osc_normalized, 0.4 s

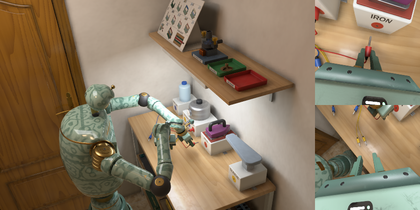R 411 -111 1086, 21 42 -89, 93 -37 5, 30. L 602 48 936, 43 5 -90, 10 -99 -1, 16. Base. Camera 123 -1395 2166, 17 84 -52, 96 -25 -9

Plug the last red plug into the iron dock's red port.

[0.000, 0.000, 0.000, 0.000, 0.000, 0.000, 0.46, 0.073, -0.046, -0.109, -0.003, -0.006, -0.014, 0.99, 0.000, 0.000, 0.000]
